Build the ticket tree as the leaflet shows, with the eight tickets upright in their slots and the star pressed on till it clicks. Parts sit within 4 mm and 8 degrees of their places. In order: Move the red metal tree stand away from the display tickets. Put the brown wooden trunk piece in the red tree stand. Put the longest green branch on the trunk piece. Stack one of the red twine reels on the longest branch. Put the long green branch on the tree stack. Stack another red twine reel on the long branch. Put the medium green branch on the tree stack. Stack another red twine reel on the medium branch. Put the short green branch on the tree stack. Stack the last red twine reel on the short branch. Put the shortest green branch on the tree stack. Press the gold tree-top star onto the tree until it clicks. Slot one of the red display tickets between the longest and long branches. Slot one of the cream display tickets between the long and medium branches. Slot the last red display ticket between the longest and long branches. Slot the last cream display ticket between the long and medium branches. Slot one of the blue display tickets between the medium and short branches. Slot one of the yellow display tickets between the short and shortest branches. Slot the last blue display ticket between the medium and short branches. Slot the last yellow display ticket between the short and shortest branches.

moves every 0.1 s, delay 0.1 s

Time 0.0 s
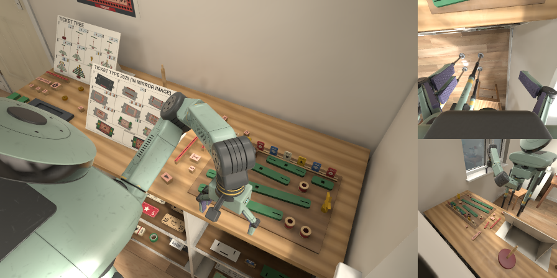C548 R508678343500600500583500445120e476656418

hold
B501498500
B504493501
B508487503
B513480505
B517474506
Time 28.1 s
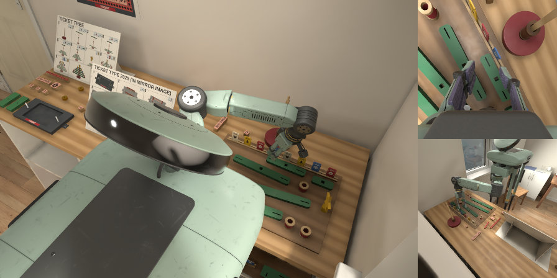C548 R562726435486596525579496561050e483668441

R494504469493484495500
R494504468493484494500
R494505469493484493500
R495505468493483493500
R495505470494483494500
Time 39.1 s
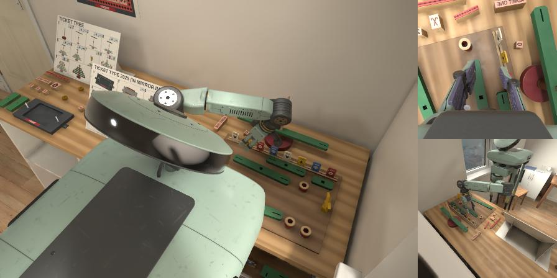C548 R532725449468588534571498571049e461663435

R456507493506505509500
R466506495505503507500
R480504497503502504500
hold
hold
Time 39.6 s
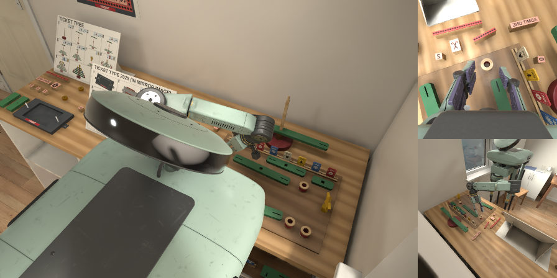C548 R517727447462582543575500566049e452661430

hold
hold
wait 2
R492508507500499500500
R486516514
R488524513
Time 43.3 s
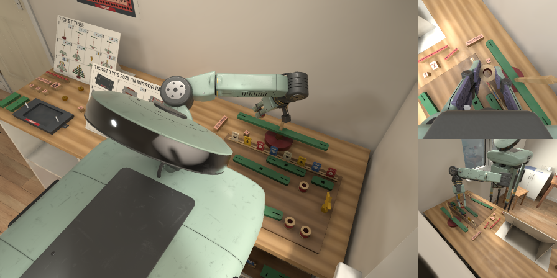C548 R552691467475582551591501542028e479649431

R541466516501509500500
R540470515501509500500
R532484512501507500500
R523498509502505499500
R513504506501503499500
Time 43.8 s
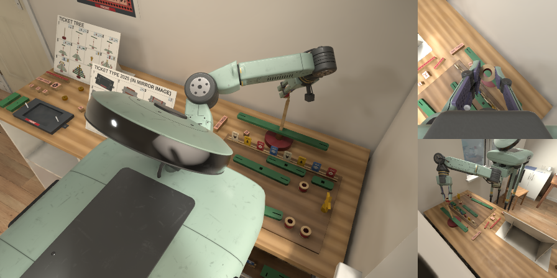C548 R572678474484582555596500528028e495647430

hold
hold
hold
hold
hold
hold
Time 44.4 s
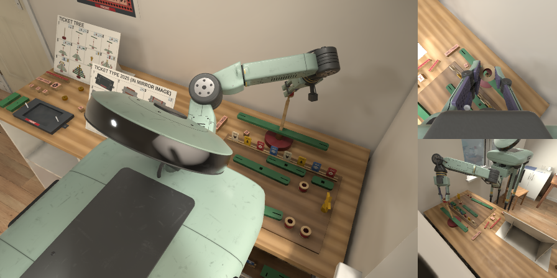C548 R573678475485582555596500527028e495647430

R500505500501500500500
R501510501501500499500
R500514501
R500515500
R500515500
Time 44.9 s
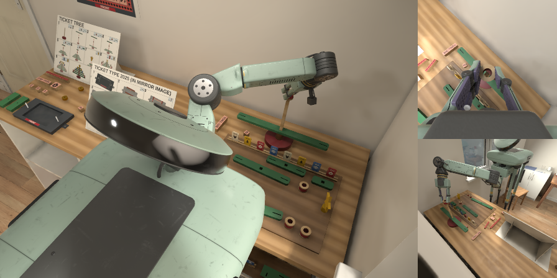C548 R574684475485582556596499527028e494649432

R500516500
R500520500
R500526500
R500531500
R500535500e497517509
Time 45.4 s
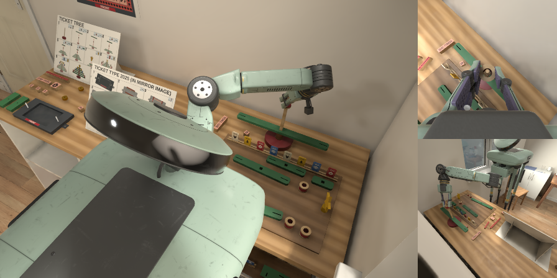C548 R574696475485582556596499527028e493654434

R500536500
R500536500
R500536500
R500534500
R500532499
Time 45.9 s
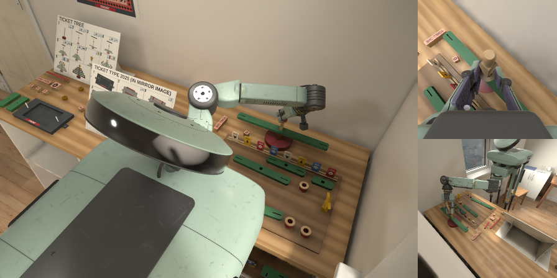C548 R573716475485582556596499527028e492663438

R500527499
R500520500
R500513500500500500522
R500506500
hold
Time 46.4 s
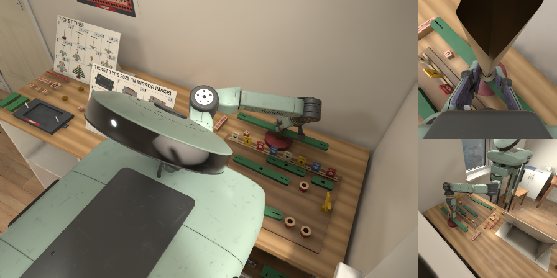C548 R574725475485582556596499527039e493667440

R500500500
hold
hold
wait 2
R502488492
R504477482
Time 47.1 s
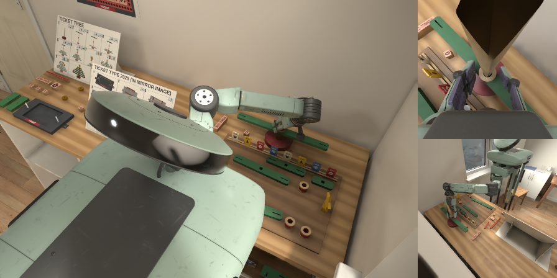C548 R574723474485582556596499527050e493666440

R502477469498497498500
R496486461495492496500e499497499
R491498453493488494500e497502501
R488506448492485493500
R486510446491484493500
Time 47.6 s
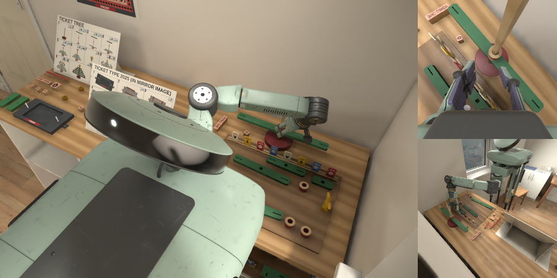C548 R571718452485587546590494542050e492663439

R486510447490483493500
R486510447490483493500
R487510447490484493500
R487511446490484493500
R486511446490483493500
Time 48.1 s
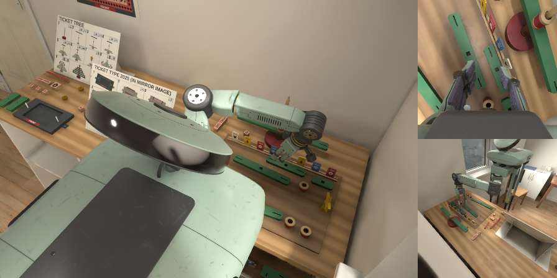C548 R564723423487595527573491568050e488666440

R486510447489483493500
R486510446489484492500
R487510447490484492500
R488510449490484493500e496510503
R489509455491486494500e497510503
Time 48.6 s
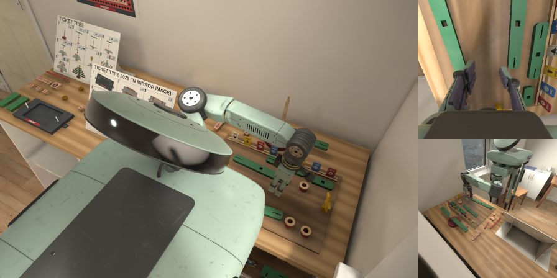C548 R557728397495599509551495586050e485670441

R491507462492489495500
R495504478495494497500
R498501492
R500500499499499500500
hold
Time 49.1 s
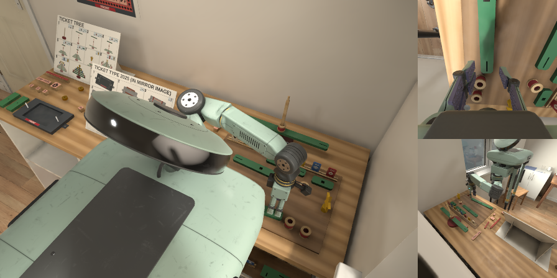C548 R554730384500600501540499592050e484671442

hold
hold
hold
R501511500
R501522499
R500524499499500500500
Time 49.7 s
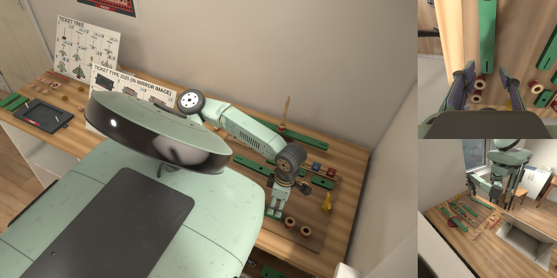C548 R554733384500600500539500592050e485673442

R500521500
R500517500
R500511500
R500505500
hold
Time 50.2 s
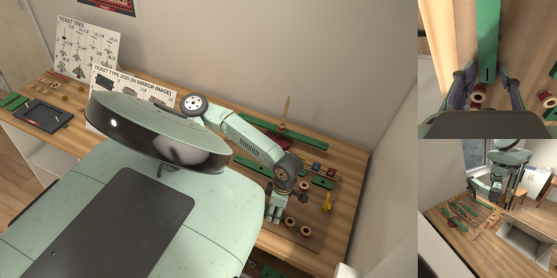C548 R555743384500600499539501592050e486677443

hold
R500500500500500500470
hold
hold
hold
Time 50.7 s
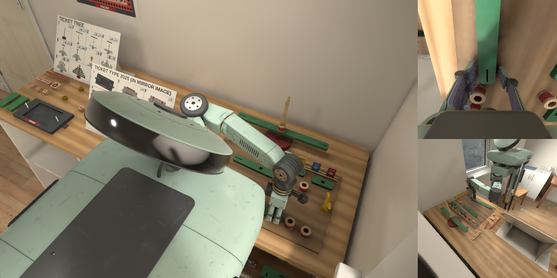C548 R555743384500600500539500592038e486677443

hold
hold
hold
hold
hold
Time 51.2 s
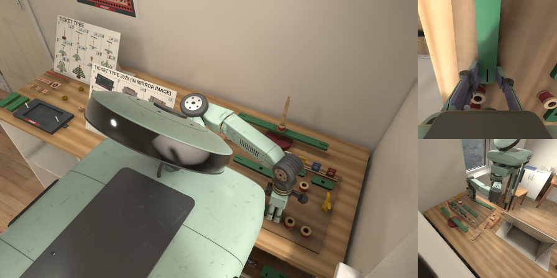C548 R555743384500600500539500592033e486677443

hold
R500485500
R501470502
R506463511500501500500
R513462520
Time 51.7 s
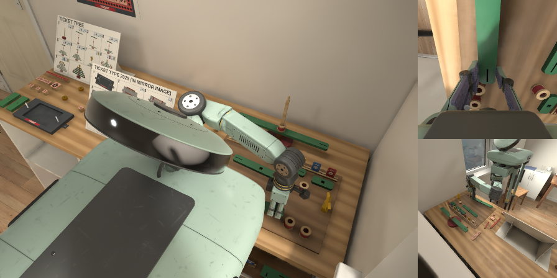C548 R556732386501600499540500592033e484673442

R519463530500501501500
R523467536501502500500
R525470539501502500500
R525470540501502500500
R525471540e513494498
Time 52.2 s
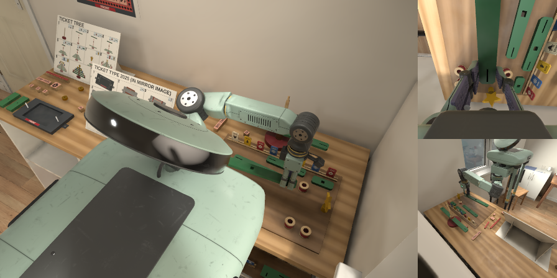C548 R568714405500600499543501590033e486668441

R525470540501501500500e516495498
R525470540501502500500e518492497
R525470540501502500500
R525470541501502500500
R525471540
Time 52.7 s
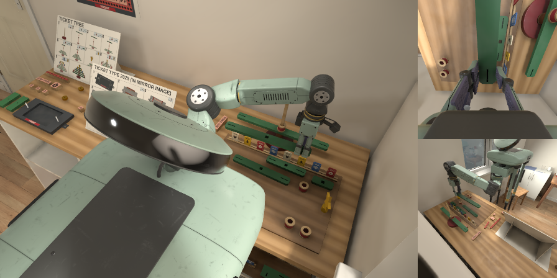C548 R582696429500600498546502589033e496664439

R525471539502501500500
R526470540502502500500
R525471539
R524475537501501500500
R520483531
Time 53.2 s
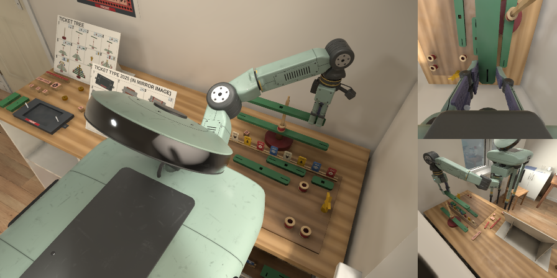C548 R594682448500600498549502587033e514658432

R514494522502501500500
R507499512
hold
hold
hold
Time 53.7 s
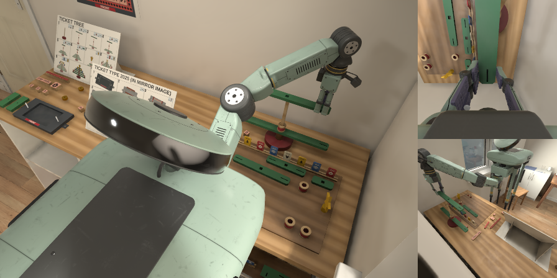C548 R598681454500600499549500587033e520657430

hold
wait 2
R505499507
R509499513
R509500514
R507501511
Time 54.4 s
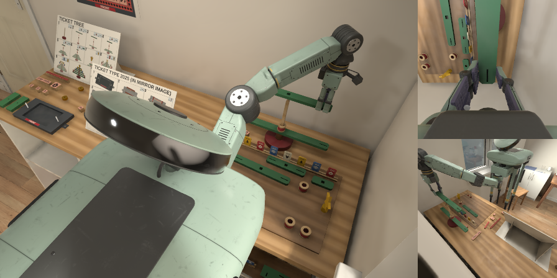C548 R601681458500600499550501587033e525657427

R504503507
R502506502
R500510500
R500513500
R500515500
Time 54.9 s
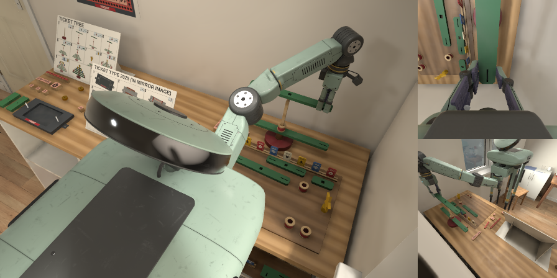C548 R602685459500600500549500587033e525659428

R500516500
R500517500
R500521500
R500529500
R500534500
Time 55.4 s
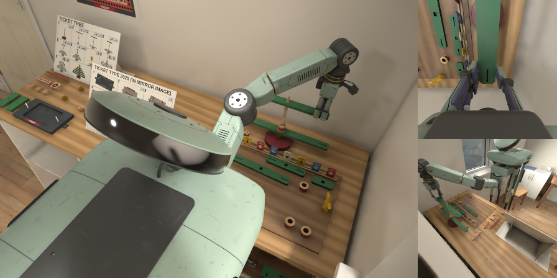C548 R602696459500600500549500587033e521665432

R500535500
R500535500
R500535500
R501534500
R501524501500499500500
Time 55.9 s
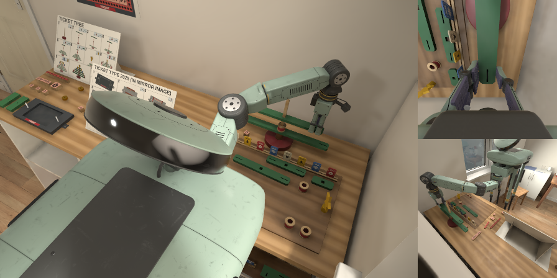C548 R602717460500600500549501587033e517674437

R501514501500499500500
R501506502500498500500
R502502504500496500500
R502500504500496500500
R502500504500496500500
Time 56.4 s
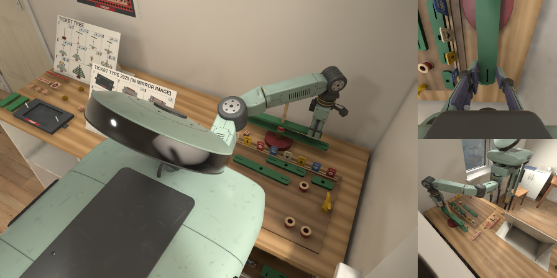C548 R603719461500600499545501590033e517676437

R502500504500496500500
R502500504500496500500
R503500504501496500500
R503500505501495500500
hold
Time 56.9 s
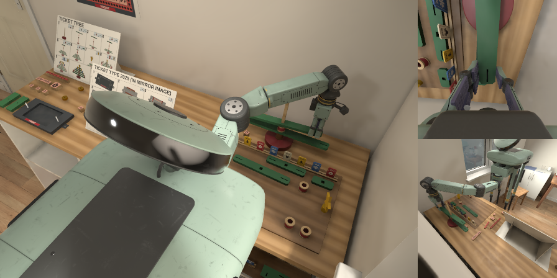C548 R604719463499600499539501592033e520676437

hold
hold
R499501500500500499500
R499502499500502499500
R499504498500503500500
R499505497500503500512
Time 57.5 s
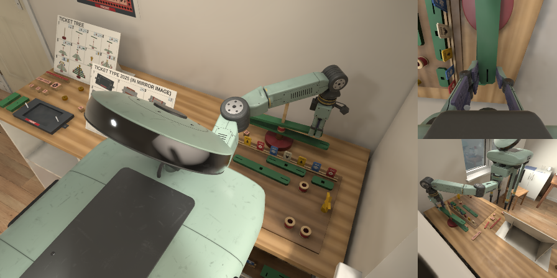C548 R604720462500600500540500592033e519676437

R499504498
hold
hold
hold
hold
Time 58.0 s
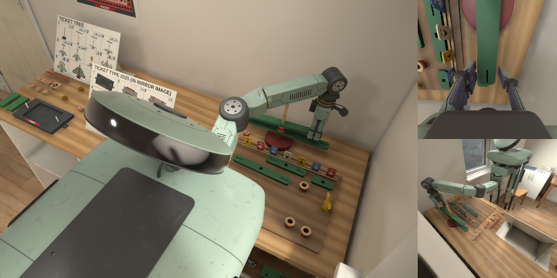C548 R603721462500600500542500591046e518677437

R500485500
R498472496500501500500
R492478479503505502500
R486493462506510504500
R482503453507513506500
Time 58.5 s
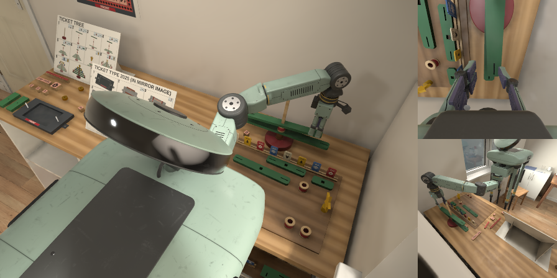C548 R600713453497600505549497587046e514671437

R481506450507514506500
R481509448507514506500e490497502
R481509449507514507503
R481510449507514507500
R480510449507513507500
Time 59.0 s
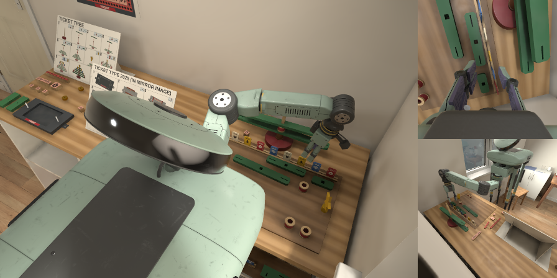C548 R590717426490597521570492571049e510668438

R480509448506513507500
R481509447506514507500
R481509448507514507500
R481510448507514507500
R481509448507514506500
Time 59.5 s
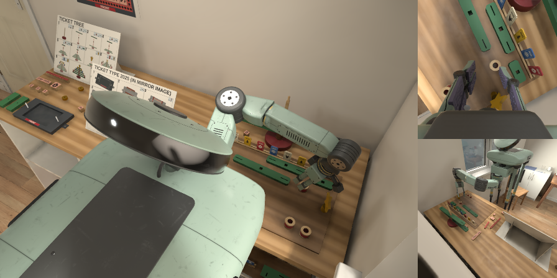C548 R579722398486591538587493549049e518662433

R481509447507514506500
R481509448507514507500e540496476
R482509450507513507500
R484508456506511506500
R487506464504509504500
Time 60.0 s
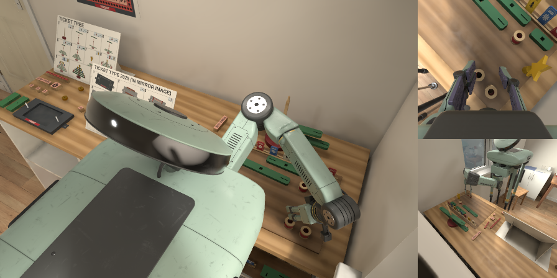C548 R568727369488583555597498523049e539659419

R493503479502505502500
hold
R500501500499500501500
hold
hold
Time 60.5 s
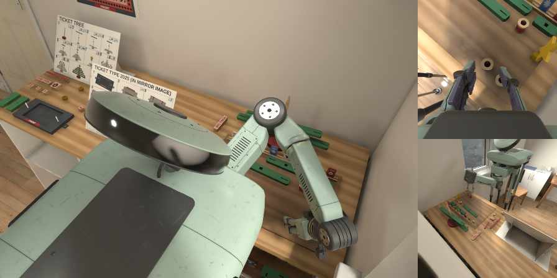C548 R567728366489582556598500520049e543659415

hold
hold
R498507510
R496516520501500500500
R496524518
R498528510
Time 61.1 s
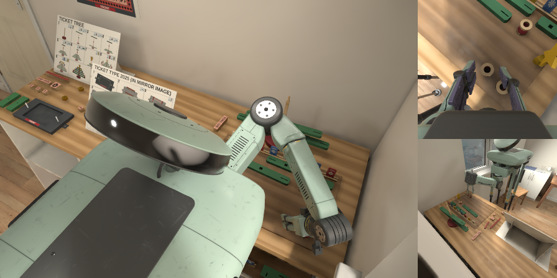C548 R566734372488582556598500521049e541662419

R499522503
R500514501
R500506500
hold
hold
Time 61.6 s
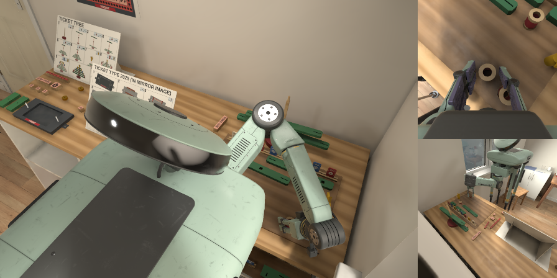C548 R566741373489582556598500520049e542665419

R500500500500500500469
hold
hold
hold
hold
hold
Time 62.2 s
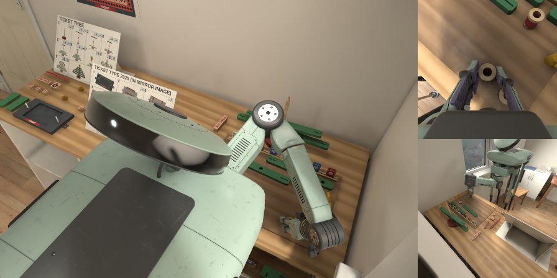C548 R566741373489582556598500520032e542665419

hold
hold
hold
hold
R500486500
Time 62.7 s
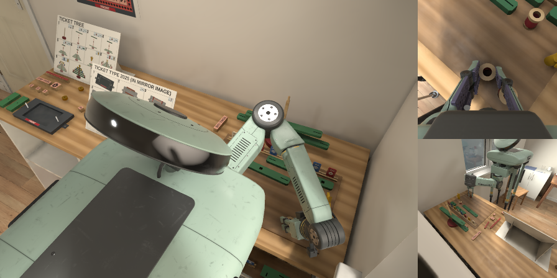C548 R566741373489582556598500520031e542665419

R500472502
R501465512
R502465523
R503468535500498501500
R503472543e461495520
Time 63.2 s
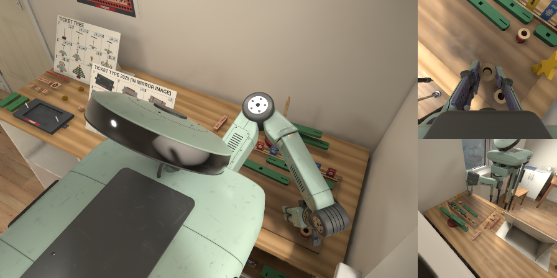C548 R566725380489582556598500520031e529657424

R503475546501498500500e462498519
R504476547501498500500
R504475548501498500500
R504476548501498500500
R504476548501498500500
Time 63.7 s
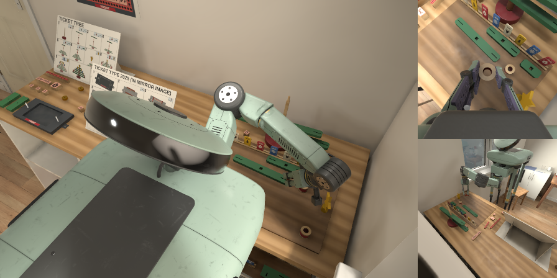C548 R568711405486582555597500525031e509656433

R503476547501498500500
R503476547
R504476547501499500500
R504476547501498500500
R504476546501498500500
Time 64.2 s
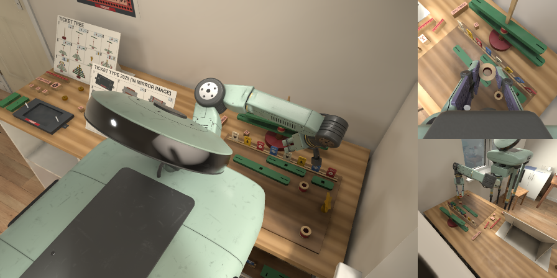C548 R571697433483582555596501528031e498654434

R504475547501498499500
R504476547501498499500
R503476547
R504476547501499500500
R505478545501498500500
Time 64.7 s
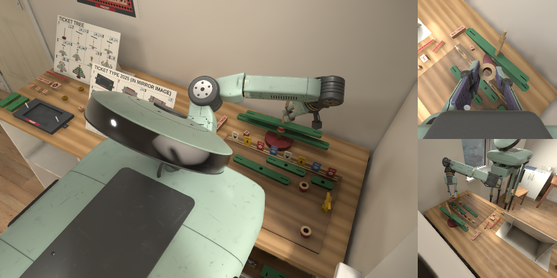C548 R572685456482582554595500532031e495651433

R504481542
R503489534502499500500
R503496524
R503500513
hold
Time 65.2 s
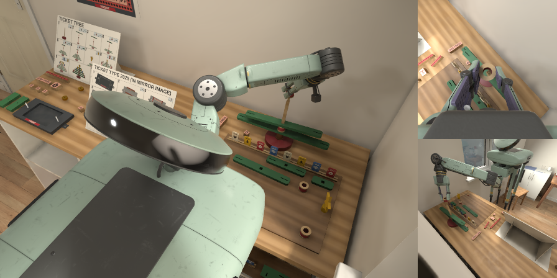C548 R574678474480582554594500534031e499651432

hold
hold
hold
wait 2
R500505500500500499500
R500510499500500498500
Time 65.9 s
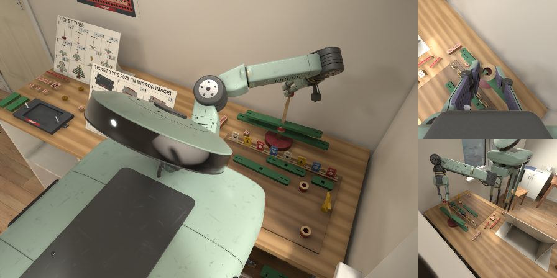C548 R574678474481582555594500534031e498651432

R500513499
R500514500499500499500
R500515500
R500516500e499510505
R500518500
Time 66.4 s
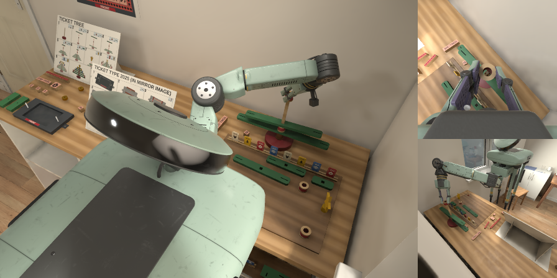C548 R574687474482582554594498534031e497655434

R500523500
R500528500
R500533500
R500535500
R500535499
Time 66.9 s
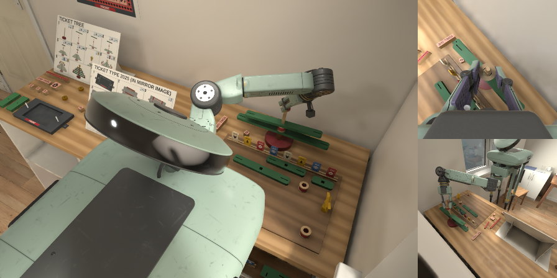C548 R574700474482582554594498534031e495661438

R501530500
R501526500
R500519500
R500513500500500500519
R500506500
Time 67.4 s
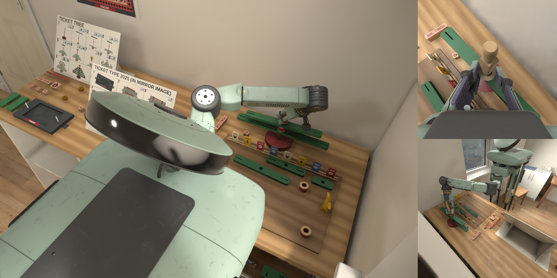C548 R574715474482582554594498534031e495667440

R500502499
hold
hold
hold
hold
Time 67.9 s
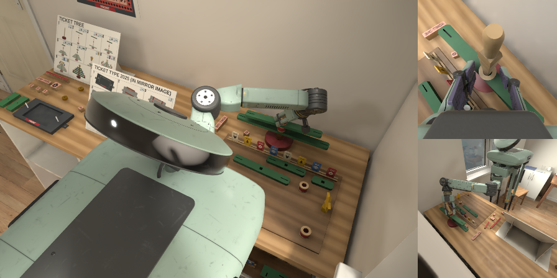C548 R574716474482582554594498534050e495667440

hold
R502488493e503497499
R504478484500499499500
R502481475497496498500
R498491471494493496500
R493504470492490494500
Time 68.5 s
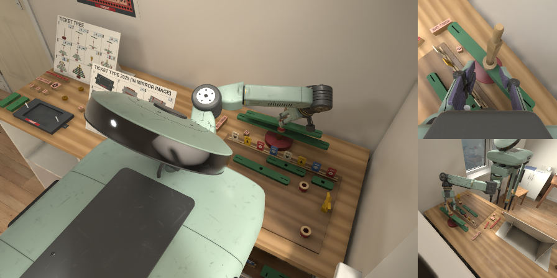C548 R575708464482585550592496539050e496664439

R488514471490487493500e488498500
R487519471489486493500e484500501
R487518470489486492500
R487519470489486492500
R487519471489486492500
